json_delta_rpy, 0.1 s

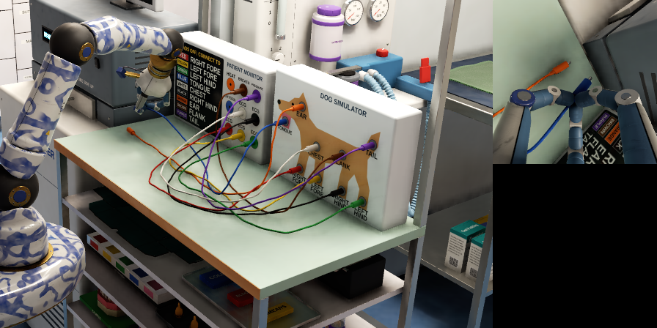R 528 226 79, 3 53 -85, 86 42 29, 3, tips 0 -10 133, 8 5 131, -8 6 134. Base. Camera -543 -1580 842, 57 72 -40, 80 -60 5

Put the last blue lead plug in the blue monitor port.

{"arm": {"position": {"x": -0.2, "y": -5.6, "z": 8.3}, "rotation": {"roll": 0.4, "pitch": -0.3, "yaw": -3.8}, "grip": 0.00}}
